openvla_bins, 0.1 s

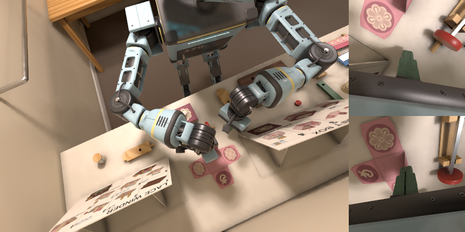R 130 141 735, 23 36 90, -39 -82 43, 0. L 226 60 777, 0 55 83, -66 -62 42, 0. Base. Camera 798, -15 -43 -89

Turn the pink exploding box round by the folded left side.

126 132 126 122 113 99 0 128 128 128 128 128 128 0 128 128 128
